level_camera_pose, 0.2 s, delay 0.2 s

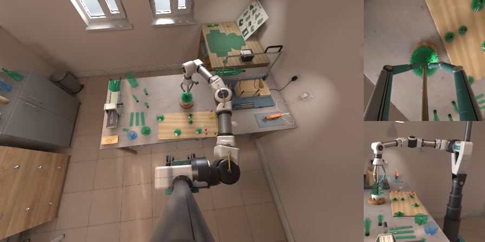R 44 963 673, 0 100 0, -81 0 -58, 27, tips 0 -21 199, 18 10 199, -16 9 199. Base. Camera 1154, 0 93 37, 100 0 0
R511741418500600500419500442027t500500500i500500500m500500500 B500500500

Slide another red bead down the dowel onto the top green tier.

R512738417500600500419500442030t500499500i501501500m498501500
